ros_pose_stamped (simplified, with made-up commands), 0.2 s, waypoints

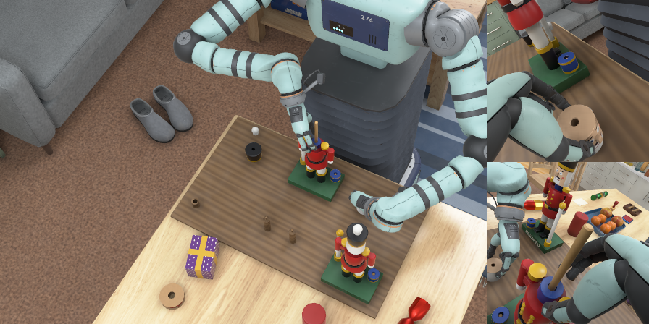R 370 3 232, -13 34 -93, 93 37 1, 39, tips 12 14 105, 20 65 105, 6 65 105. L 386 170 45, -37 1 -93, 4 100 0, 26, tips 12 -12 104, 13 -63 105, 6 -38 52. Base. Camera 1242 452 1755, -41 -32 -85, -50 86 -9
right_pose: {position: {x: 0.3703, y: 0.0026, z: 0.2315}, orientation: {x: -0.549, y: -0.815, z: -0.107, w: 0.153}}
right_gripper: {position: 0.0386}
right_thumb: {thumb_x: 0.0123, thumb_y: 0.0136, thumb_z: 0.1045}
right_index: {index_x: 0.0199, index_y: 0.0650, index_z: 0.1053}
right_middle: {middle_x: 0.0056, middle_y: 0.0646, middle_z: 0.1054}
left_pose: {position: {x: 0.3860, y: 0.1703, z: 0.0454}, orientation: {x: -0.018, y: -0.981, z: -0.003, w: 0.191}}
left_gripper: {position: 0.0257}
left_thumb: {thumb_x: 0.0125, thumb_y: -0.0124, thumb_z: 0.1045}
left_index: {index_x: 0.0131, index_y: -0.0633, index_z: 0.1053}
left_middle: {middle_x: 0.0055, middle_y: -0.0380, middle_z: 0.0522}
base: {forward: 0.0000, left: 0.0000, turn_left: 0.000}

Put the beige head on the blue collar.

right_pose: {position: {x: 0.3725, y: -0.0026, z: 0.2464}, orientation: {x: -0.549, y: -0.815, z: -0.107, w: 0.153}}
right_gripper: {position: 0.0388}
right_thumb: {thumb_x: 0.0124, thumb_y: 0.0129, thumb_z: 0.1045}
right_index: {index_x: 0.0199, index_y: 0.0651, index_z: 0.1053}
right_middle: {middle_x: 0.0057, middle_y: 0.0647, middle_z: 0.1054}
left_pose: {position: {x: 0.3859, y: 0.1702, z: 0.0455}, orientation: {x: -0.018, y: -0.981, z: -0.003, w: 0.191}}
left_gripper: {position: 0.0105}
left_thumb: {thumb_x: 0.0137, thumb_y: -0.0256, thumb_z: 0.1024}
left_index: {index_x: 0.0138, index_y: -0.0505, index_z: 0.1024}
left_middle: {middle_x: 0.0055, middle_y: -0.0380, middle_z: 0.0521}
base: {forward: 0.0001, left: 0.0002, turn_left: 0.000}
